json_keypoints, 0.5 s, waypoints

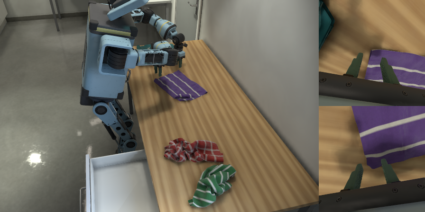R 327 148 843, 3 -5 -100, 34 -94 6, 44. L 501 226 848, 2 -5 -100, 35 -94 5, 43. Base. Camera -24 -1459 1893, 17 75 -64, 98 -22 0
{"right": {"points": [323.5, 154.2, 962.5, 315.8, 178.2, 840.9, 337.7, 118.1, 844.5]}, "left": {"points": [498.6, 231.9, 967.4, 512.1, 196.8, 849.3, 490.5, 255.4, 845.9]}, "base": [0.0, 0.0, 0.000]}

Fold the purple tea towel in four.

{"right": {"points": [322.5, 152.1, 940.4, 314.3, 175.3, 819.1, 335.2, 117.9, 822.1]}, "left": {"points": [495.7, 223.0, 944.7, 509.1, 187.8, 826.5, 487.5, 246.4, 823.2]}, "base": [-0.2, -0.1, 0.000]}
